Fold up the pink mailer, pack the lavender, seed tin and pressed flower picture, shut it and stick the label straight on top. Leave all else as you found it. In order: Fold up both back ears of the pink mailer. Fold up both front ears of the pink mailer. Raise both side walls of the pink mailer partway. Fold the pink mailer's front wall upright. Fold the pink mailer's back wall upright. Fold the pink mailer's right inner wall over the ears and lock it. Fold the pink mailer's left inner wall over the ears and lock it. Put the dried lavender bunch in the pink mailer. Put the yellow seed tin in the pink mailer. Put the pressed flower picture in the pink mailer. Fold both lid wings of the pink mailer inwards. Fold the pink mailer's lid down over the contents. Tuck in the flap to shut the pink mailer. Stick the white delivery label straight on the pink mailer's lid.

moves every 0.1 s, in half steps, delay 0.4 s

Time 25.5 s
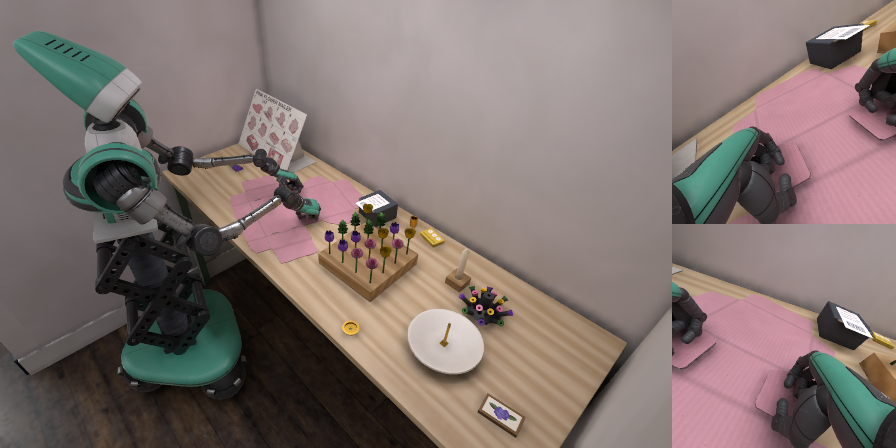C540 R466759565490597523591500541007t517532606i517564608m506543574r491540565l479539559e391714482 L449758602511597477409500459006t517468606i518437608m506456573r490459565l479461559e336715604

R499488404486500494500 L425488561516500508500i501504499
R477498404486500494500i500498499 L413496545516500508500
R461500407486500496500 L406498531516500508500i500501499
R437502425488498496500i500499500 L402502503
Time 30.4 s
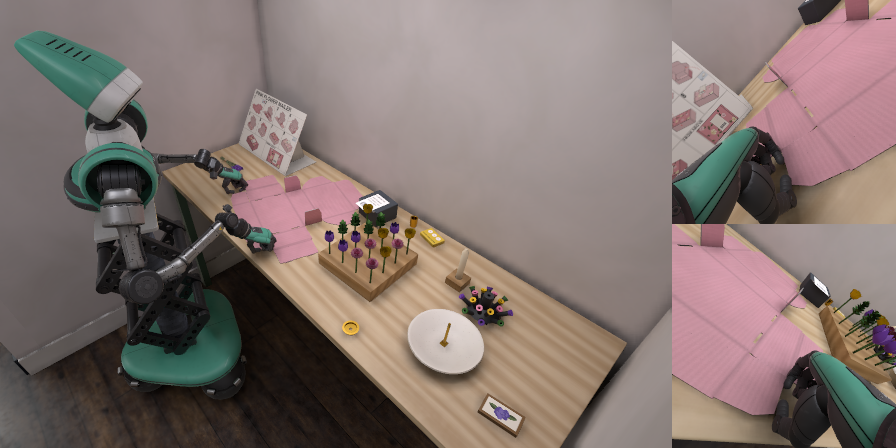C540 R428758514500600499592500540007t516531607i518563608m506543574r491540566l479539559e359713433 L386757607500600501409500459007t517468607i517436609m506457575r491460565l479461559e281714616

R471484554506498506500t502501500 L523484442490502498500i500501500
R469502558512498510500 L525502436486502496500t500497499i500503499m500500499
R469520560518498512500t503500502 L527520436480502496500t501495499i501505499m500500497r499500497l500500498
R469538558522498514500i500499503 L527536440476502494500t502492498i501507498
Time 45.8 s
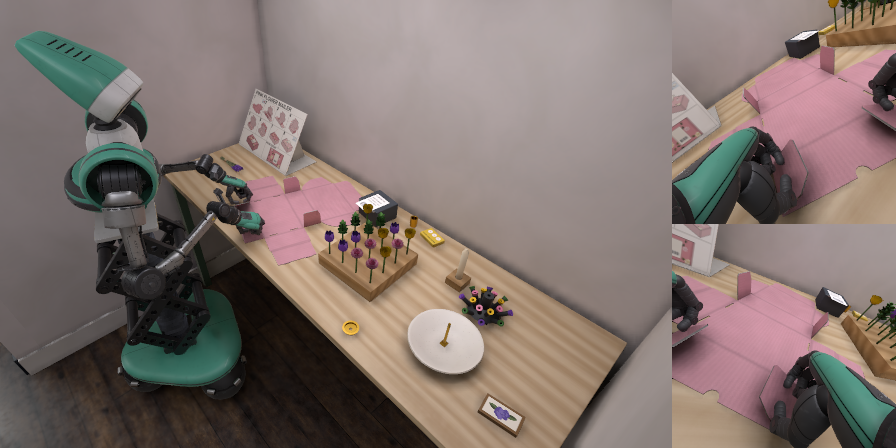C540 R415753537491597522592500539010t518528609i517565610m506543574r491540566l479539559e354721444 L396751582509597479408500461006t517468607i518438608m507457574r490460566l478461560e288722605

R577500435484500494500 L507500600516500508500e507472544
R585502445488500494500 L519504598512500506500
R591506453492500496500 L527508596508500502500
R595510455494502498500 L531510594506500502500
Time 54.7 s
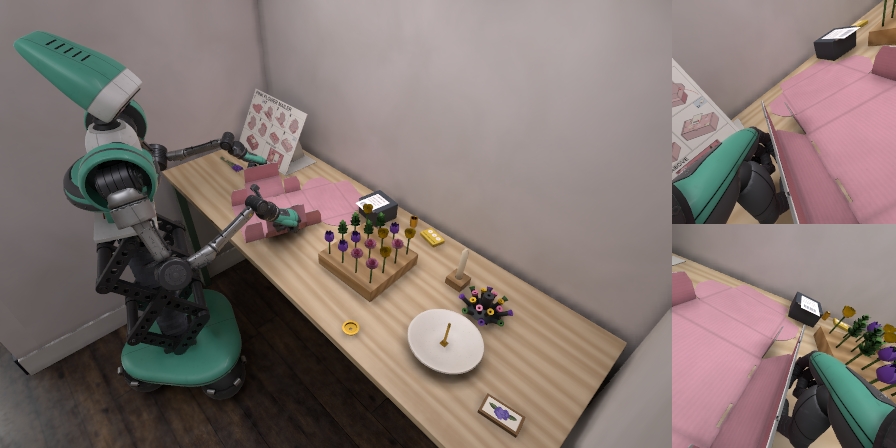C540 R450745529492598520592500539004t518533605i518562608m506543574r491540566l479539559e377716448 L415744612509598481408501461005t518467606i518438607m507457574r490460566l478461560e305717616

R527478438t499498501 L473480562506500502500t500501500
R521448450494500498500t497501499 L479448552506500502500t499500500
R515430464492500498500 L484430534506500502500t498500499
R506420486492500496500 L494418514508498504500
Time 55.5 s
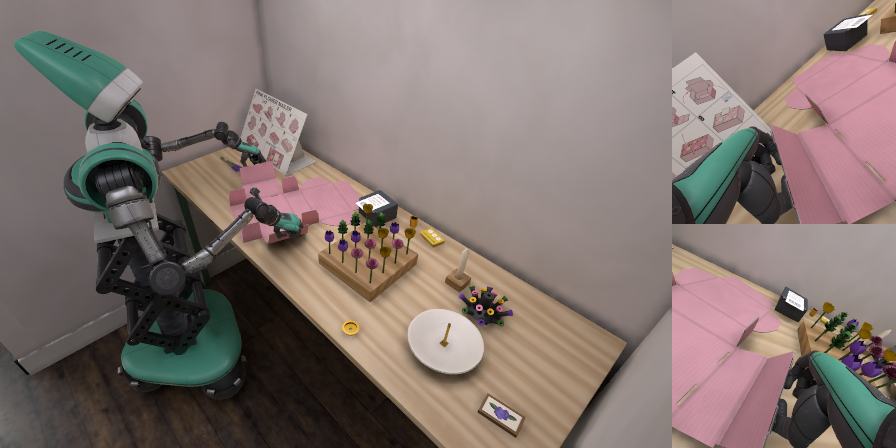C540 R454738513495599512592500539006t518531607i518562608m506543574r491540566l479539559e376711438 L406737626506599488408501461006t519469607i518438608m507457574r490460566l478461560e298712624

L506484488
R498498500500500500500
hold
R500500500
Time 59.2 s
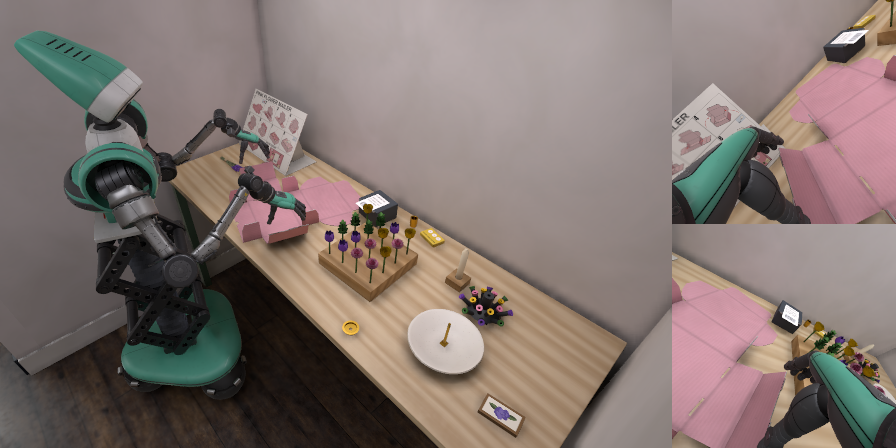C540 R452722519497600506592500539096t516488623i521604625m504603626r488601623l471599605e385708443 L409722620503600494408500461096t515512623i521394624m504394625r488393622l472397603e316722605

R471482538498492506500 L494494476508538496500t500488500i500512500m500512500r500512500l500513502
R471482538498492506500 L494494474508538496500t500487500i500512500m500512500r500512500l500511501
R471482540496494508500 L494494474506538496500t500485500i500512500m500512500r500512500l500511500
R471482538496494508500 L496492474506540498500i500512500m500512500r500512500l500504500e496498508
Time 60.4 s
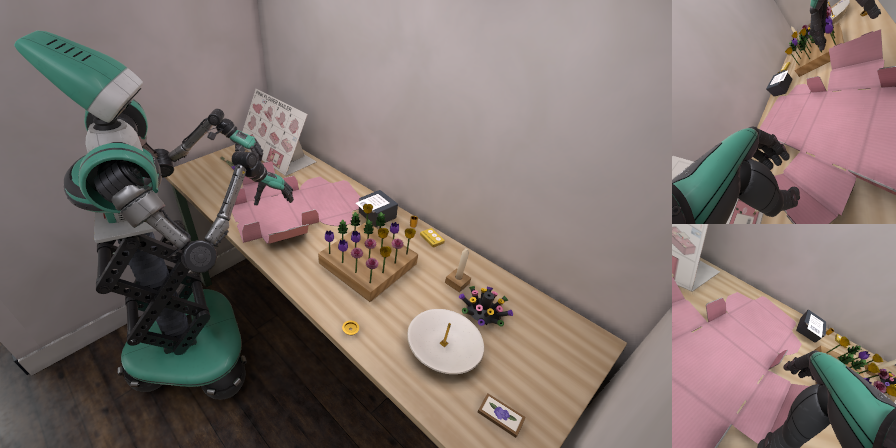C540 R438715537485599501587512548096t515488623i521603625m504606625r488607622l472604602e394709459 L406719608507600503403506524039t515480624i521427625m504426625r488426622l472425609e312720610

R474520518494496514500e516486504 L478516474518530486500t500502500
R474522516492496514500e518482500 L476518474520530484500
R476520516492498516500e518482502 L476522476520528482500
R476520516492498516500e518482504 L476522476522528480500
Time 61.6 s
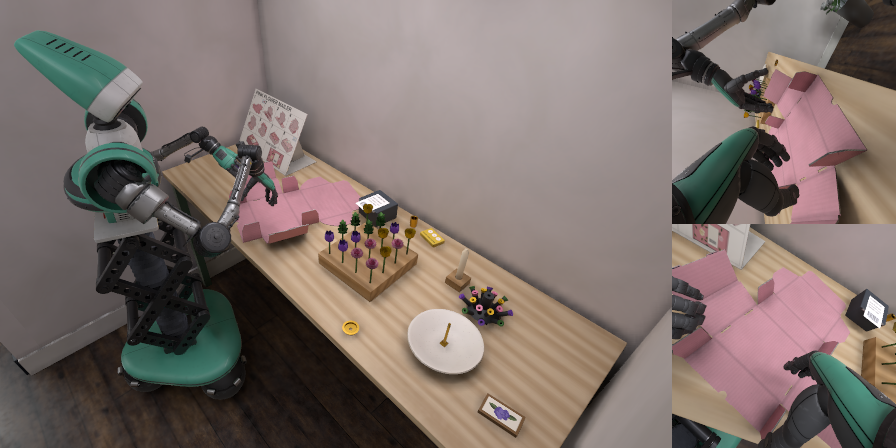C540 R420724550456588483573546551096t515488623i521603625m504606625r488607622l472604602e403702468 L395728594546585525442507581035t515478624i521428625m504428625r488428622l472425609e285717612

hold
R500500500
R500500500 L500498500
hold
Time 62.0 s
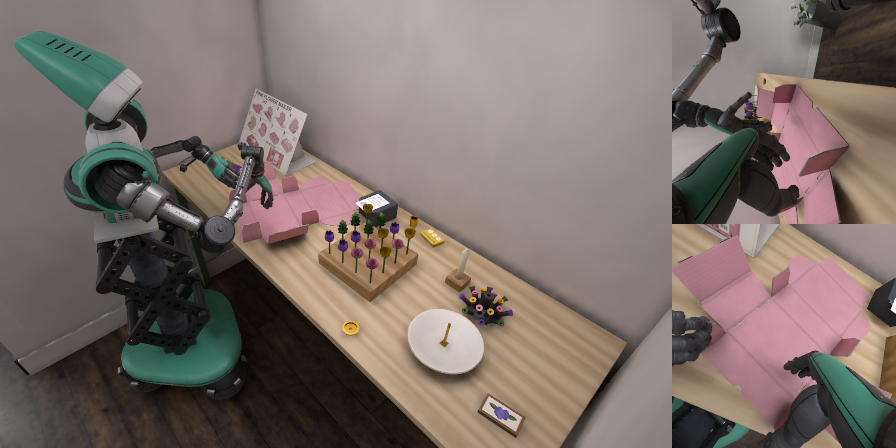C540 R415728552449583478567555550096t515488623i521604625m504606625r488607622l472604602e406698471 L391732590560575527457502590035t515478624i521428625m504428625r488428622l472425609e273713612

hold
L500500500
hold
hold
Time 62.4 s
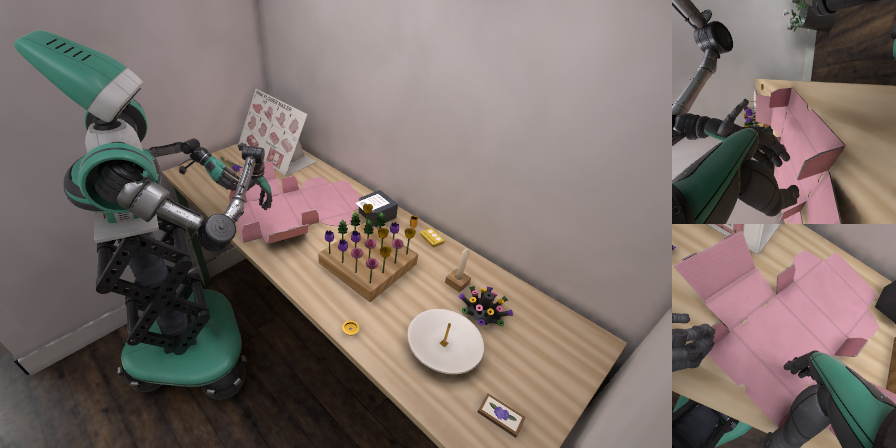C540 R414729553447581476565557550096t515488623i521604625m504606625r488607622l472604602e407698471 L390733589564572527462500592035t515478624i521428625m504428625r488428622l472425609e272712612

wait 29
R500520500 L498516500502500494500t500498500i500503500m500502500r500503500l500503500e486502486
R500542500 L498534500506500486500t500494499i500503499
R500554500 L496544500508500484500t500498500i500502500r500502500l500501500
R502550500 L498542500508500482500t500494499i500503499l500501500
R502552500 L498542500506500484500t501488497i500507499m500503499
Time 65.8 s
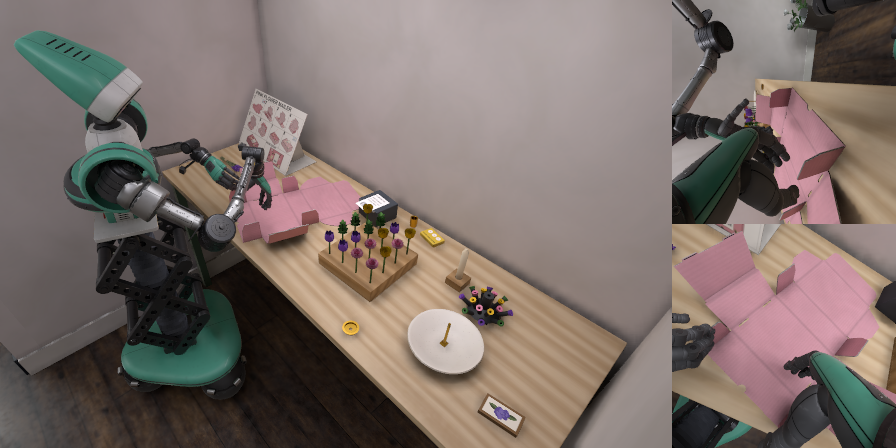C540 R414729553447581476565557550096t515488623i521604625m504606625r488607622l472604602e407698471 L390733589564572527462500592035t515478624i521428625m504428625r488428622l472425609e272712612

R500550500500500500500 L498540502506500484500t500499500i500501500m500501500
R500540500 L498526502t500505501i500497501
R500528500 L498510500502500496500m500499501
R500522500
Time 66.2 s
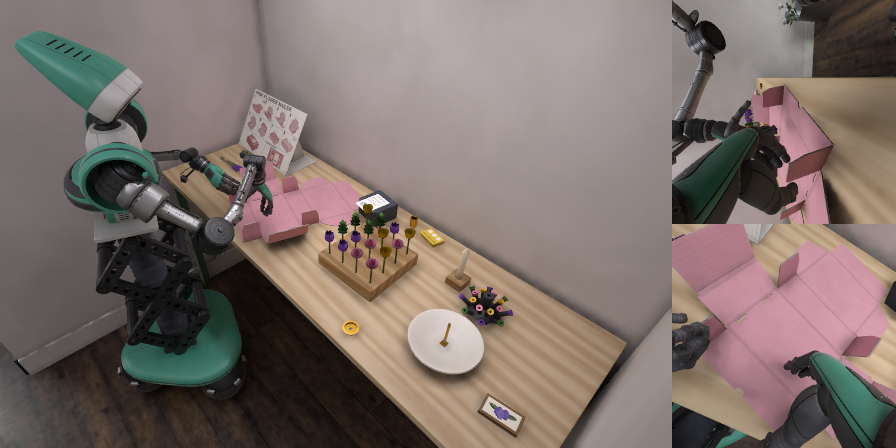C540 R414739553447581476565557550096t515488623i521604625m504606625r488607622l472604602e405701470 L390740589571564530461500592029t515474624i521431625m504430625r488430622l472428609e266711609

R500520500
Rm500502500 L500500500
Rm500504500r500503499
R496514496m500506500r500505499
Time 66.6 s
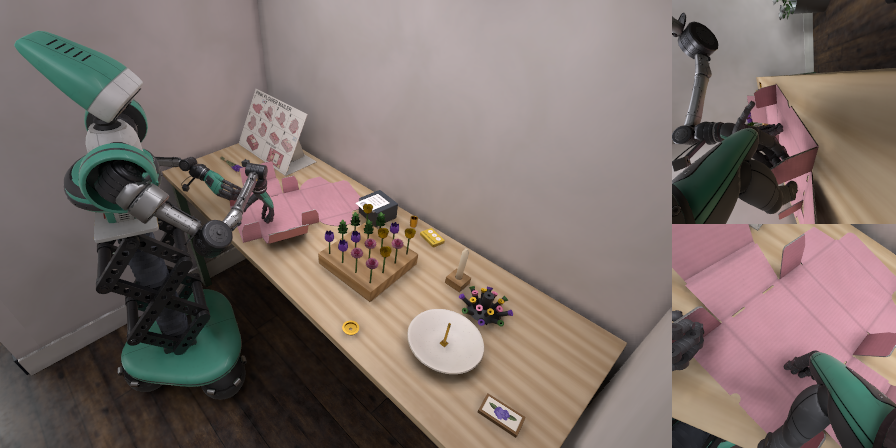C540 R414747554446581476565557550096t515488623i521604625m504606625r488607622l472604602e403703470 L390746589575558532461500592028t515474624i521431625m504431625r488430622l472428609e264709608

hold
Rm500508499r499507498
Rm500509499
Rm500509499r499508498 L504500502
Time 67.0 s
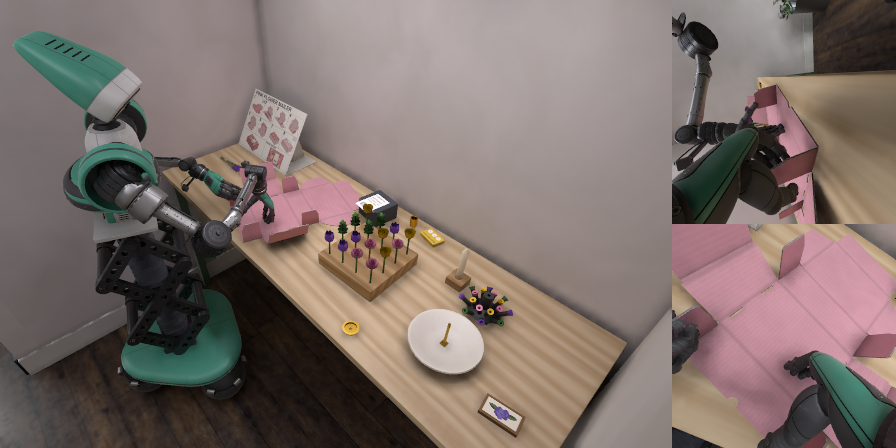C540 R414748554449583477566555551096t515488623i521604625m504602625r488603622l472604602e403703470 L390746589575557532461500592030t515475624i521431625m504431626r488430622l472428609e263709608

Rm500510499
Rm500510499r499508498 L504500502
Rm500511499r499509498
Rm500512499
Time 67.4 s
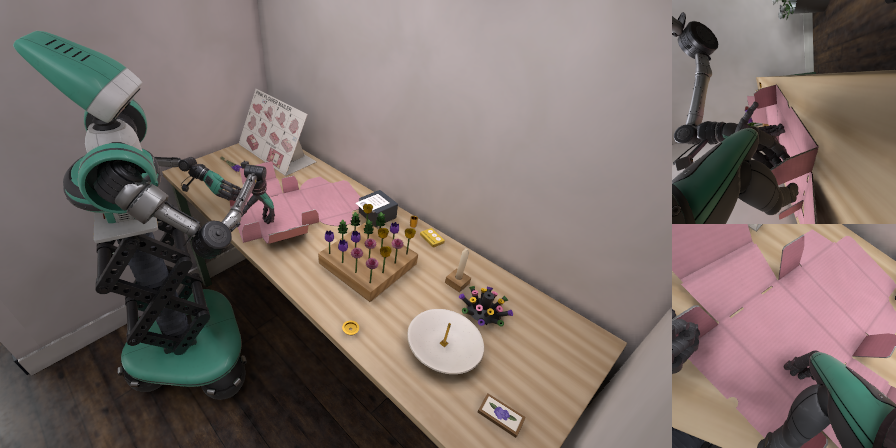C540 R414748554449583477566555551096t516488623i521604625m504602625r488604622l472604602e403703469 L390746589575557532461500592030t515475624i521431625m504431626r488430622l472428609e264709608

Rm500512499r499510497 L502500500
Rm500512498
Rm500513498r499510497
Lt500496500i500505500m500505500r500505500l500504500
Rm500514498r500510496 Lm500506500l500505500
Lt500496501i500506500m500506500r500505500l500505500
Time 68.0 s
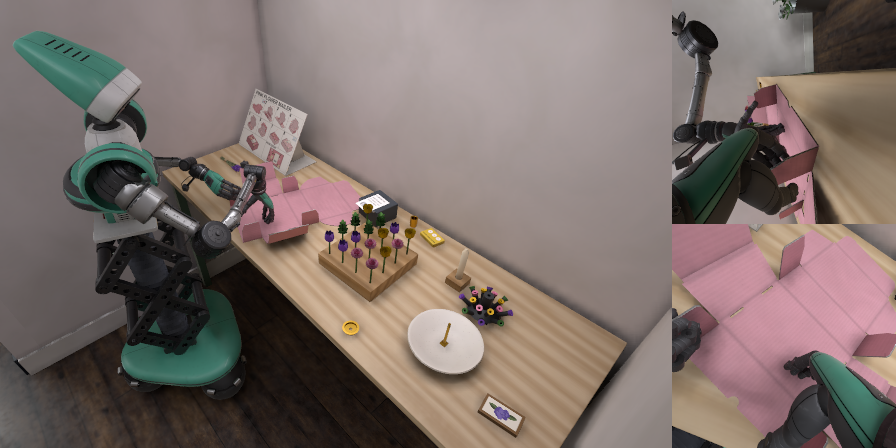C540 R414748554449583477566555551096t516488623i521604625m504604625r487605622l472604602e403703469 L390746589575557532461500592030t515475624i521431625m504431626r488430622l472428609e264709609

Rm500515498r500510496 Lt500496501i500506500m500506500r500505500l500506500
Rr499509497 Lt500496500i500505500m500506500r500505500l500506500
Lt500494500i500506500m500506500r500505500l500506500
Rm501516497 Lt500494500i500506500m500506500r500505500l500506500
Rr499507498 Lt500495500i500506500m500506500r500505500l501506500
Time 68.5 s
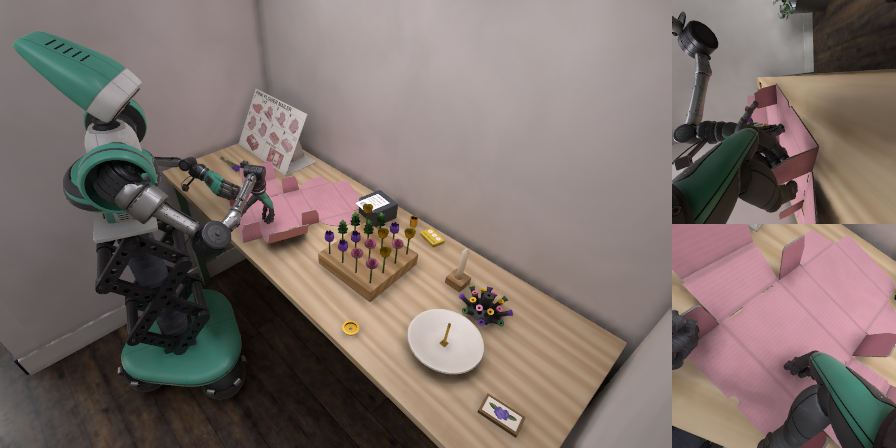C540 R414748554449583477566555551096t516488623i521604625m504604625r488607621l472604602e403703469 L390746589575557532461500592021t515472624i521435626m504436626r488435622l472433609e264709608

Rm501517496 Lt499494500i500506500m500506500r500505500l501506500
Lt499494499i500506499r500505500l500505500
Rm501518496r499506499 Lt500494499i500503499r500505500
Lt501493497i499505498m500502498r500508500l500506500
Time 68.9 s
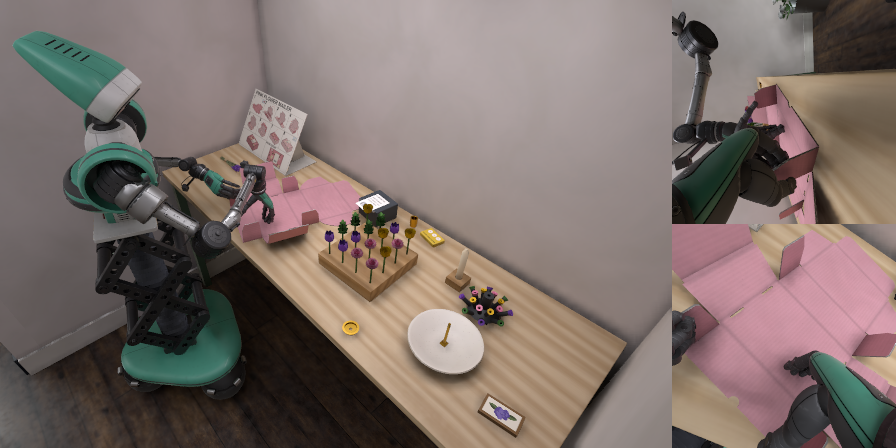C540 R414748554449583477566555551096t516488623i521604625m504604626r488609621l472604602e403703469 L390746589576557532461500592009t516466625i521442626m504443626r488441622l472440610e264709608

Rr499505499 Lt502486494i499508496m500504497
Rm501518495 Lt502479491i499512495m500506496
Rr499505498 Lr501504498
Rm501518495r499505498 Lt502480492
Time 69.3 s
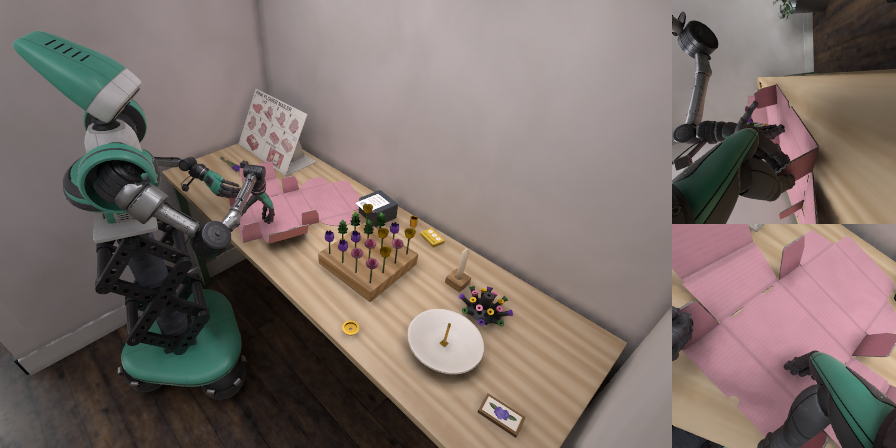C540 R414748554449583477567555551096t515488623i521604625m504605626r488609621l472604602e403703469 L390746589576557532461500592000t515463625i521447626m504448626r488447622l472446610e264709608

Rr499504498 Lm501505498
L504500500498500502500
Rm501518496 L510494502494500512500e518514496
L518488506490500524500
Rr499503499 L524486508486498532500
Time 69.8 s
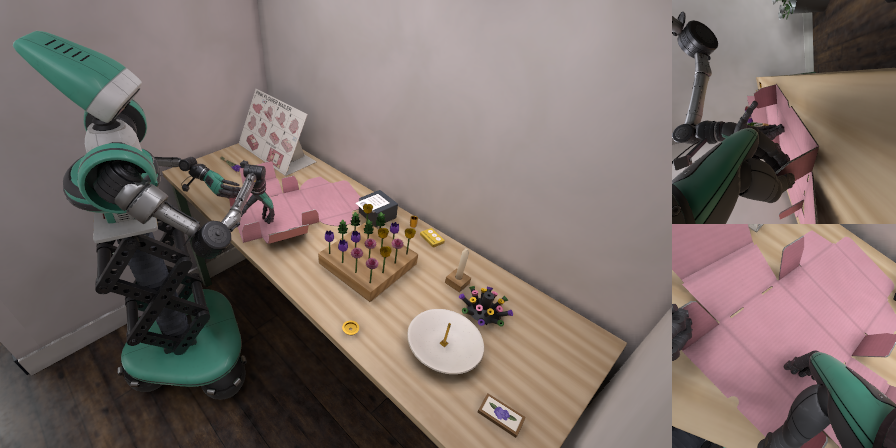C540 R414748554449583477567555551096t515488623i521604625m504606625r488608621l472604602e403703469 L390746589576557532461500592000t516461624i521448625m504449625r488452622l472451610e264709609

L526488508486498534500
Rm500518496r499502500 L526488508486500534500
Rr499501500 L528490510486500532500
L528492510486498532500
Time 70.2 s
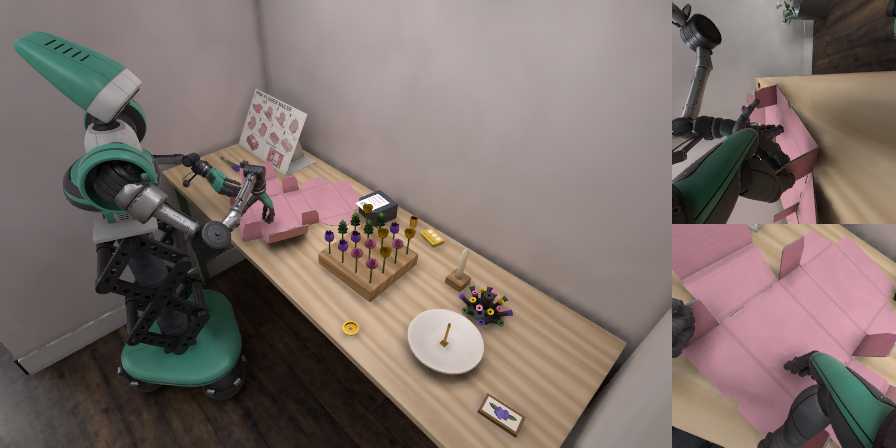C540 R414748554449583477567555551096t515488623i521604625m504606625r487609621l472604602e403703469 L391744590569566529462500592000t516461624i521448625m504449625r488452622l472451610e267712609

Rr499500500 L530492508486498532500
Rr500499500 L530494510484498534500
L530496510484498534500e580506509
Rr500498500 L530500512486498534500
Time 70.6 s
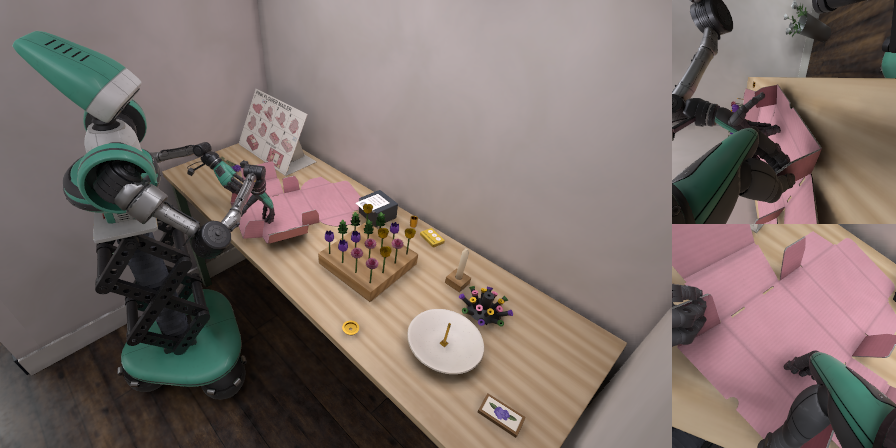C540 R414748554449583477567554551096t515488623i521604625m504607625r487610621l472604602e403703469 L395743591552583522462500592000t516462624i521448625m504450625r488452622l472451610e281715613

Rr500498501 L530502510486500532500
L528504512486500534500t501480492i499509497m500503499
L528506512484498534500
Rm501517497r501500500 L530508512484498534500
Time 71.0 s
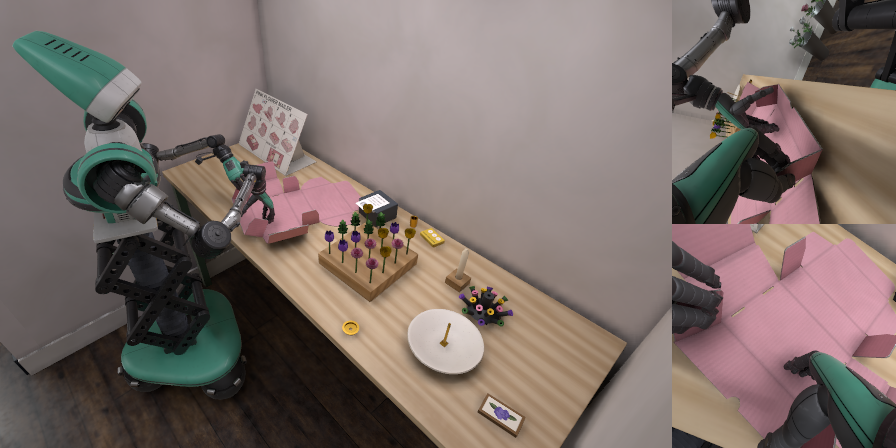C540 R414748554449583477567554551096t515488623i521604625m504607625r487609621l472604602e403703469 L399742592531594513461500592000t516462624i521449625m504450625r488452622l472451610e296717617

L530512512486498532500
L534516512490498526500
L538524515492498520500
L542536519
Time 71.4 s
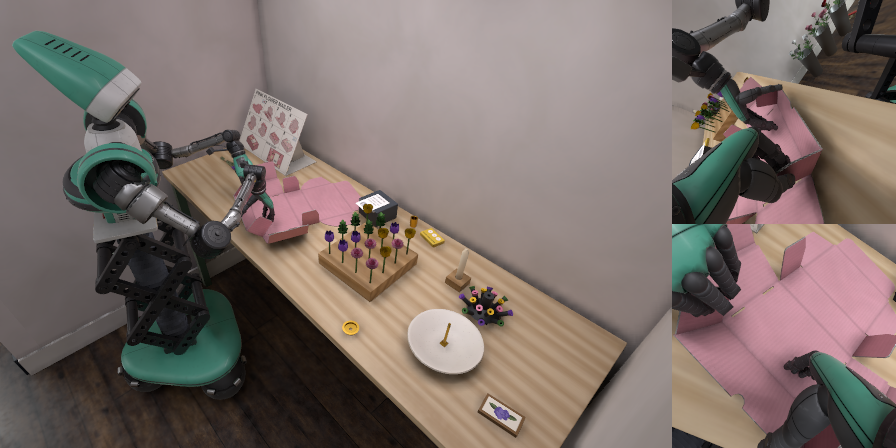C540 R414748554449583478567554551096t515488623i521604625m504607625r487607622l472604602e403703469 L403742594509599504461500592000t516462624i521449626m504450625r488452622l472451610e311716618

L540542519498500504500
Rm501516496 L526536512
hold
Lt500481493i499510496m500505497
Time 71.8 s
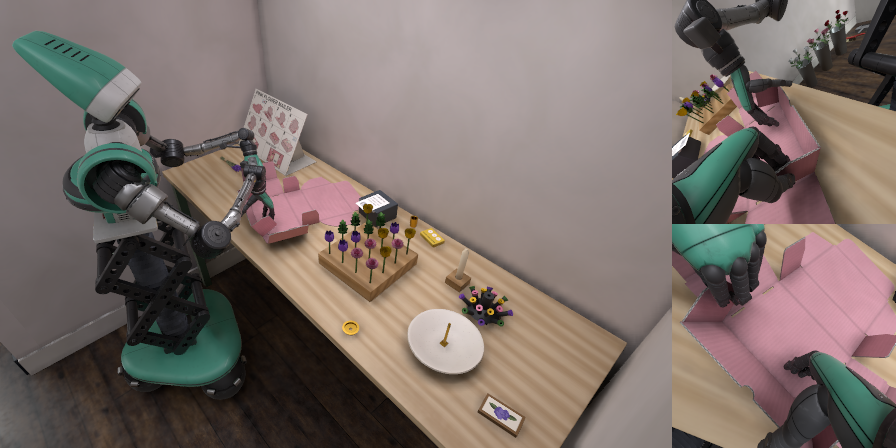C540 R414748554449583478567554551096t515488623i521604625m504607625r488607622l472604602e403703469 L408744596493600497461500592000t516462624i522449626m504449625r488451622l472451610e324713618

hold
hold
hold
hold
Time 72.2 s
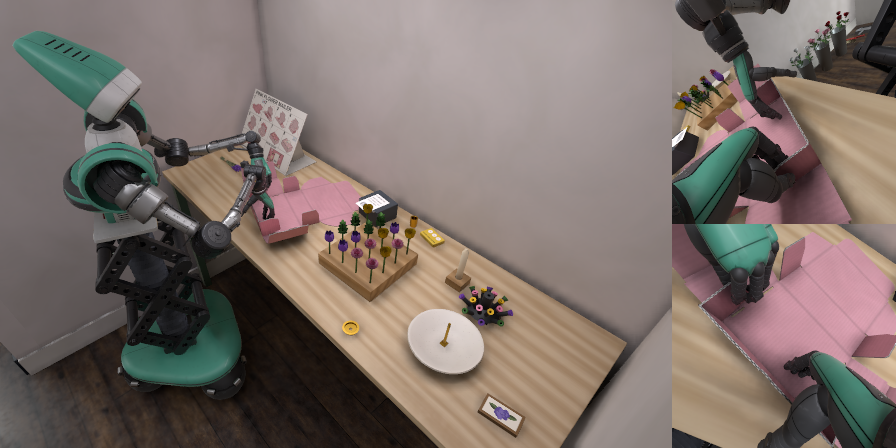C540 R414748554449583478567554551096t515488623i521604625m504606625r488607622l472604602e403703469 L413747597492600496462500592000t516461624i522448626m504448626r488452622l472451610e329711617

hold
hold
Rm500517496
Lt499481492i498510495r501505497
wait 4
L506514502
L510518502
hold
Rm500517497 L506514502500500500500
hold
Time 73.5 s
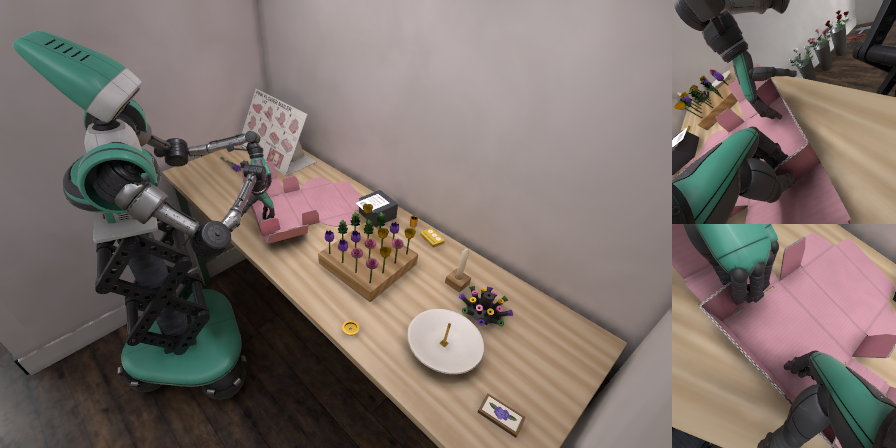C540 R414748554449583478567554551096t515488623i521604625m504607625r488607622l472604602e403703469 L413747597492600497462500592000t516461624i521448625m504449626r488452622l472451610e329711617

hold
hold
Rt501508502m500516496 Lt498482493m501506497r501504498
Rt504525502
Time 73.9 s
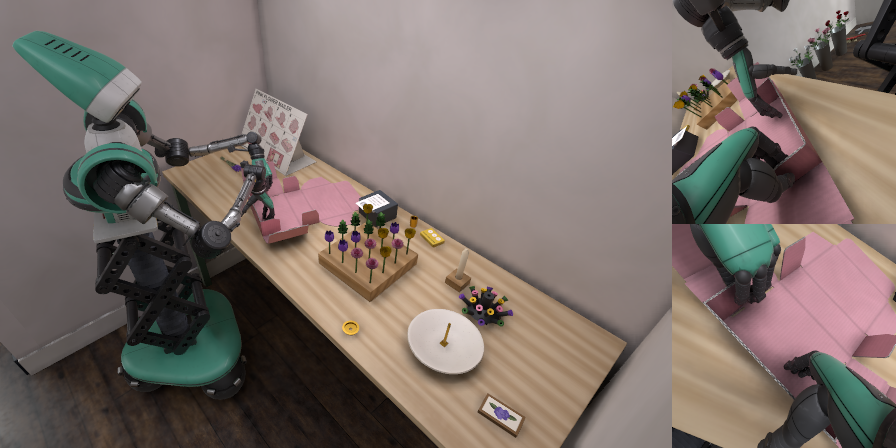C540 R414748554449583478567554551096t515488623i521604625m504607625r488607622l472604602e403703469 L413749597492600496462500592000t516461624i521448625m504448626r488452622l472451610e330711616

Rt505538502
Rt504539499
Rt504535495
Rt503531493
Rt503525493
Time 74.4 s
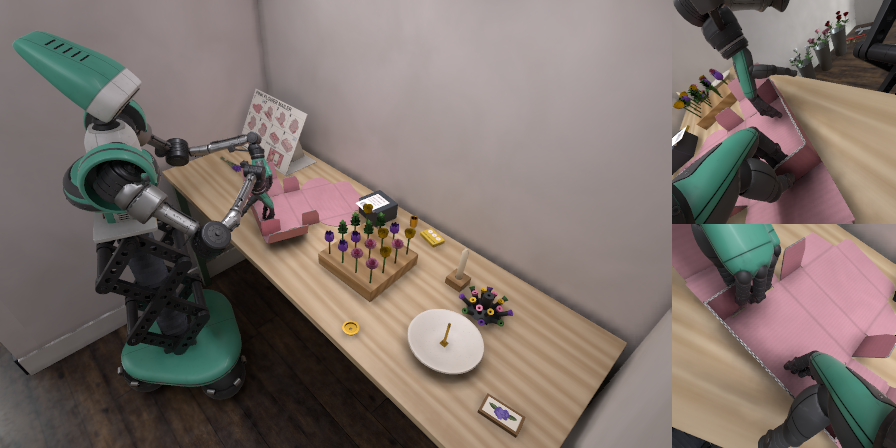C540 R414748554449583478567554551094t517496625i521604625m504607625r488607622l472604602e403703469 L413749597492600496462500592000t516461624i521448625m504448626r488452622l472451610e330711616

Rt502515495
hold
Rt501509495
Rt500512493
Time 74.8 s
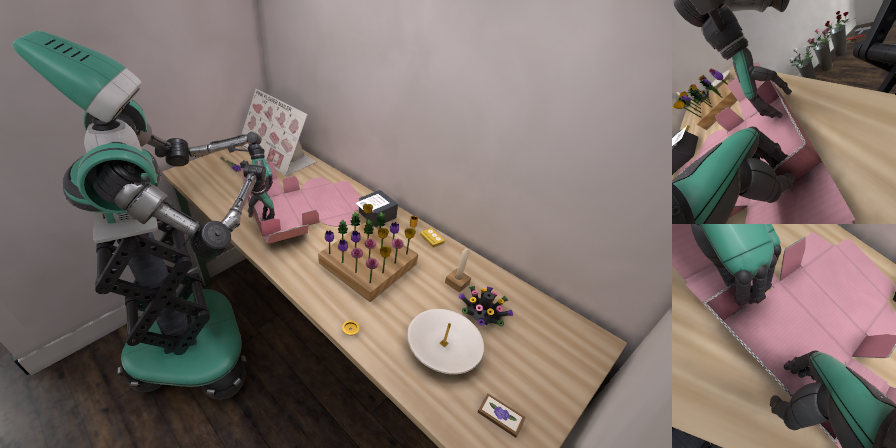C540 R414748554449583478567554551048t522542622i521604625m504607625r488607622l472604602e403703469 L413749597492600496462500592000t516461624i521448625m505448626r488452622l472451610e330711616

Rt499513492
hold
Rt498512492
Rt497512492 Lt498485494i499508497m500505497r500504498
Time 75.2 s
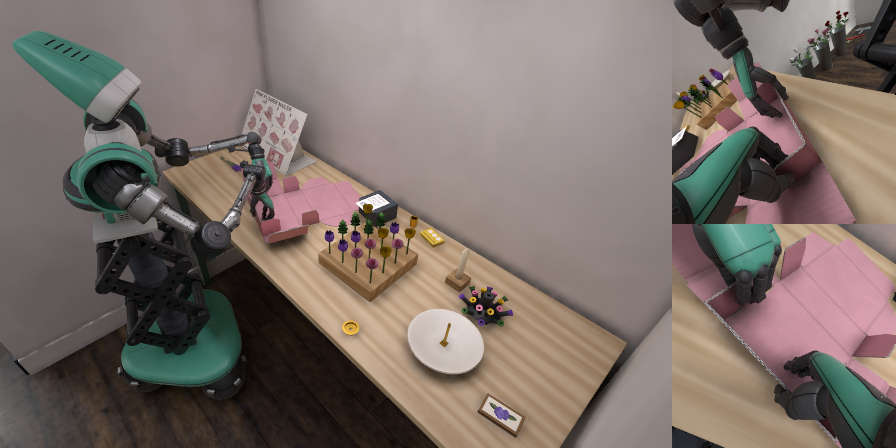C540 R414748554449583478567554551037t523554618i521604625m504607625r488607622l472604602e402703469 L413749597492600496462500592000t516461624i521448625m505448626r488452622l472451610e330711616

L502508502t499494498i500503499m500502499r500501499
R504518498 L502506502t500501500i500499500m500499500r500499500
L502504500t500501500i500499500m500499500l500498500
L500502500t500502500i500498500m500498500r500498500l500497500
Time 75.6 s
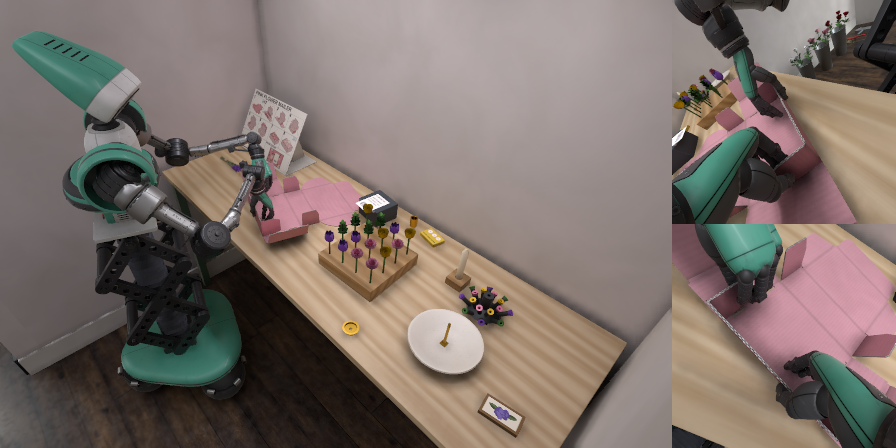C540 R414747554450584478567554551035t522556617i521604625m503609624r488607622l472604602e402703469 L413749597492600496462500592000t516461624i521448625m504448626r488451622l472451610e330711616

L500500500t500502500i500498500m500498500r500498500l500496500
L504498502t500505500i500494500m500494500r500496499l499495500
L528486512t500510500i500489500m500488500r500483500l500485500
L556472525t500512500i500487500m500487499r501486500l500483500
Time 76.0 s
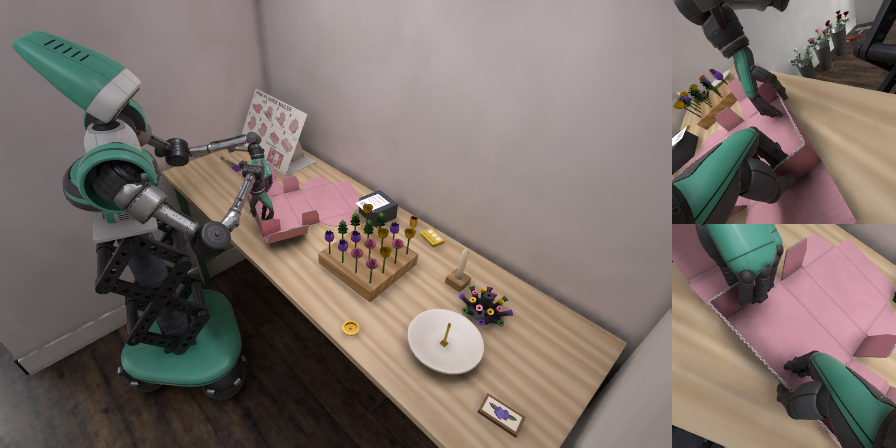C540 R414748554450584478567554551035t521556617i521604625m502609624r488607622l472604602e402703469 L413749597492600496462500592001t516463624i521446625m504447626r488450622l472451610e330711616

L574470531502500496500t500508500m500490499r501491499l500488500
L578480533504500492500m500495500r500494500l501492500
L578494535506500488500
L577502537506500486500
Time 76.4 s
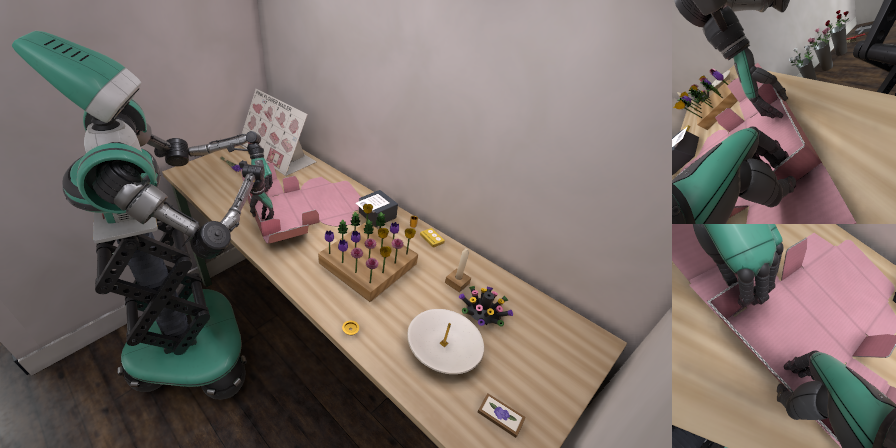C540 R413747554450584478567554551035t521556617i521604625m502609624r488607622l472604602e402703469 L414747598492600497462500592012t515468624i521441625m504441626r487444622l472444610e331710616

L579508537508500482500
L575508537508500482500
L552506525506500488500
L524504512
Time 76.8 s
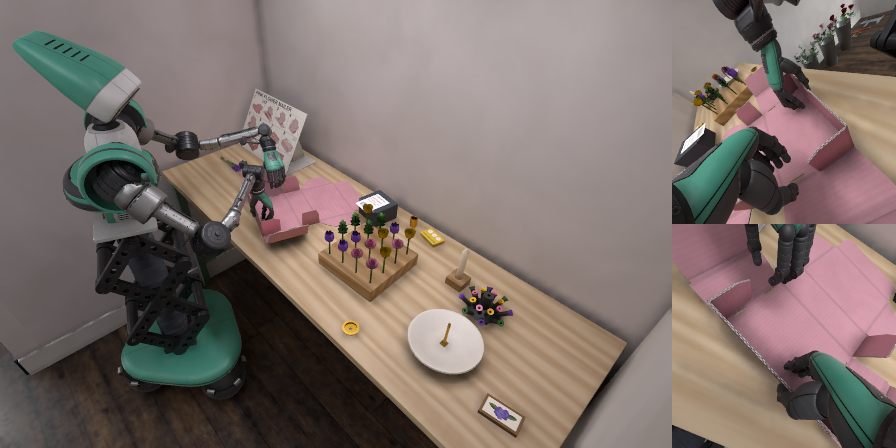C540 R414747554450584477567554551035t521556617i521604625m502609624r488607622l472604602e402703469 L427743603496600498462500592029t515475624i522431625m504431625r488433622l472430610e344702616

hold
hold
hold
hold
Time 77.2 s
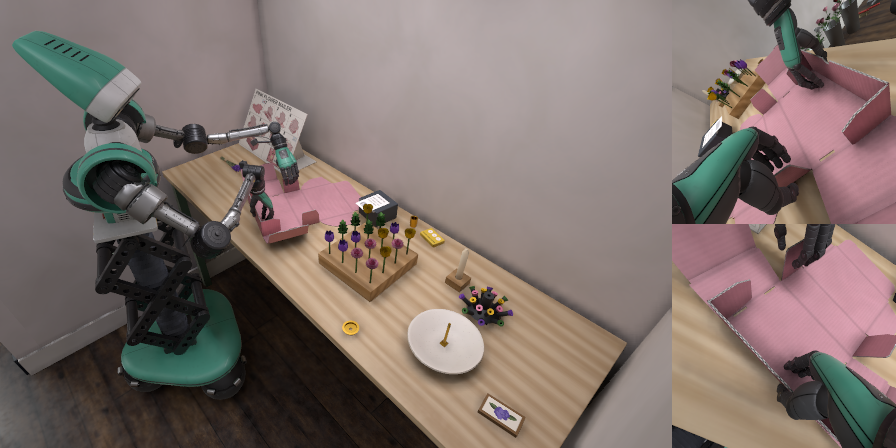C540 R414748554450584477567554551035t521556617i521604625m502609624r488607622l472604602e402703469 L443743611507600503462500592030t515476624i521431625m504431626r488430622l473429610e354693613

L506506502
L508508502
hold
L506504502
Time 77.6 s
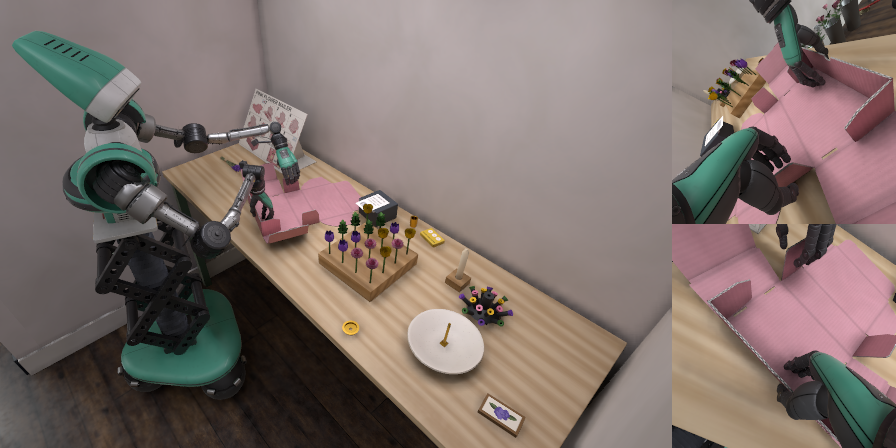C540 R414748554450584477567554551035t521556617i521604625m502609624r488607622l472604602e402703469 L443743611508600504462500592030t515476624i521431625m504431626r488430622l473429610e354693613

hold
hold
Lt500495500i500505500m500506500r500506500l500504499
L504504502
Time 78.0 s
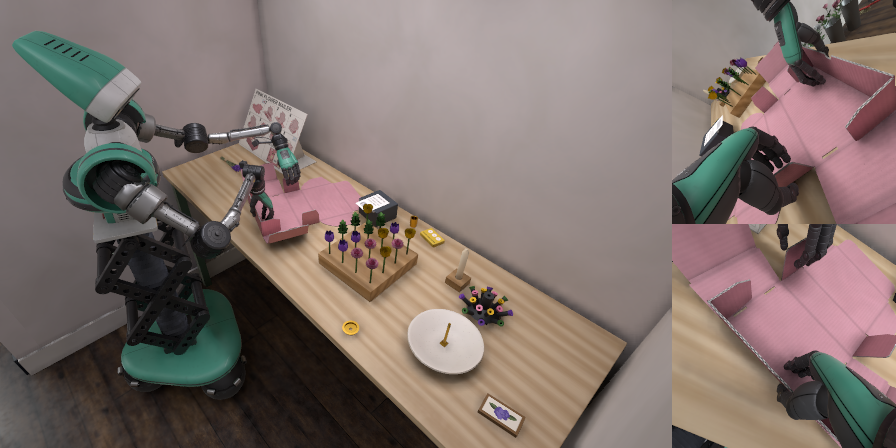C540 R414748554450584477567554551035t521556617i521604625m502609624r488607622l472604602e402703469 L444744611508600504462500592030t515476624i521431625m504431626r488430622l473429610e355693613

Lt500495500i500505500m500506500r500506500l500505500
Lt500496500i500505500m500506500r500506499l500504500
Lt500496500i500505500m500506500r500506500l500504500
Lt499496500i500505500m500506500r500506500l500505500
Lt499496500i500505500m500506500r500505500l500505500
Lt500496500i500505500m500506500r500506500l500505500
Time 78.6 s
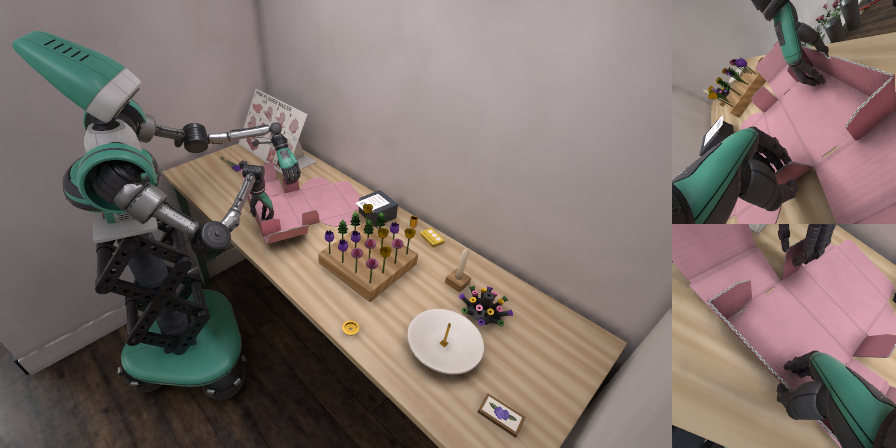C540 R414747554450584477567554551035t521556617i521604625m502609624r488607622l472604602e402703469 L444744611508600504462500592019t515471624i521436625m504437626r488437622l473433609e355693613

Lt500496500i499506500m500506499r500506500l500505500
Lt500495500i499506500l500505500
Lt500497500i500505500m500501500l500505500
Lt501490497i500505498m500503499r500504500l500507500
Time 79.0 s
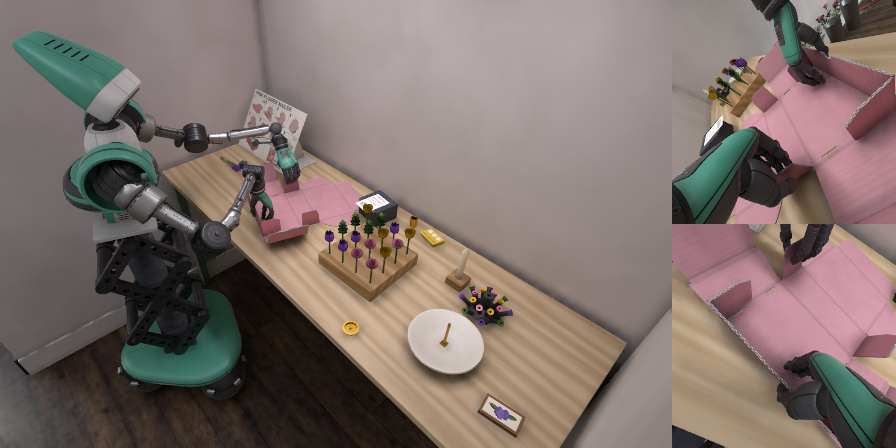C540 R414747554450584477567554551035t521556617i521604625m502609624r488607622l472604602e402703469 L444744611508600504462500592008t515466624i522442626m504445626r488444622l473439609e355693613

Lt502480492i499509495m500506497
Lt503472487i499513493m500509495r501505498
Lt503474487r501506497
Lt503473488i499514494m501510496r501507497l500501500
